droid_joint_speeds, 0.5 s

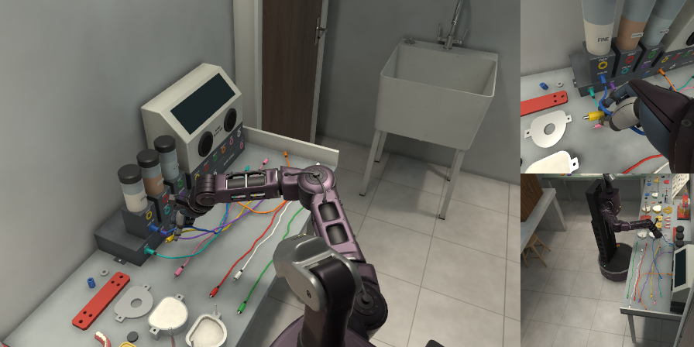R joints 103 46 -108 88 84 -53 87, 607 -164 159, 0 53 -85, 84 -46 -28, 0, tips 9 30 105, 20 48 107, 5 38 52, -8 36 47, -18 35 43. Torso joints 661. Base. Camera -97 304 1012, 51 -60 -62, -76 -65 0

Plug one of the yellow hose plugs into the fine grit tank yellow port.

[0.06, -0.16, 0.05, -0.28, 0.13, -0.31, 0.49, 1.00, 0.004, 0.027, -0.017, 0.008, -0.028, -0.020, 0.000, 0.000, 0.000, 0.000, 0.000, 0.000, 0.000, 0.000, 0.000, 0.000, 0.000, 0.000, 0.000]
